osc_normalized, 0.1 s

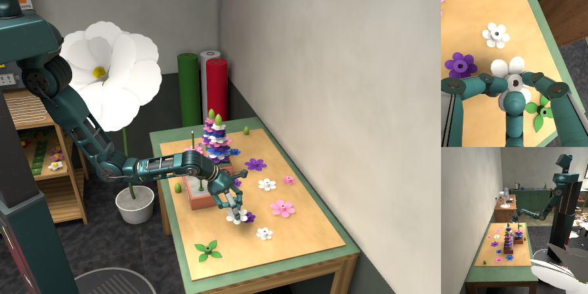R 394 -436 858, 2 -53 -85, -100 -7 2, 24, tips 0 -19 142, 18 10 157, 19 -11 99. Base. Camera -308 -1026 1731, 61 57 -55, 67 -74 -1

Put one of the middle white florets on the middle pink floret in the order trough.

[0.048, 0.109, 0.119, -0.007, 0.007, 0.002, 0.88, 0.000, 0.000, 0.000, 0.000, 0.000, 0.000, 0.000, 0.000, 0.000, 0.000, 0.000, 0.000]
